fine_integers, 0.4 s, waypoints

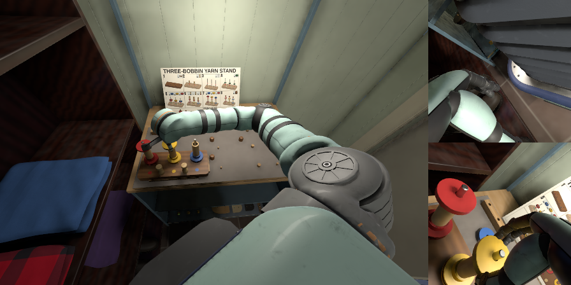R 475 -124 981, 0 0 -100, 99 -17 0, 50, tips 13 9 104, 20 71 105, 5 72 105. L 40 247 466, -25 13 -96, -85 44 28, 81, tips 13 10 103, 18 -89 104, 3 -90 105. Base. Head -36 48. Camera 86 -45 1436, 50 -39 -77, -58 -81 4
47520,-12427,98111,-24017,-20212,56,4980,1271,910,10444,2039,7097,10514,536,7204,10525,3950,24689,46622,15406,-25374,-3659,8060,1273,1037,10330,1780,-8903,10426,342,-8952,10525,0,0,0,-6205,8365

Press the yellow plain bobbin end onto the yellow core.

47421,-12655,98093,-15920,-27028,15,3564,1371,2817,10144,1909,6117,10439,541,6123,10347,3944,24679,46642,15375,-25321,-3595,8060,1268,1031,10331,1784,-8903,10426,339,-8952,10525,5,-4,-2,-6199,8362
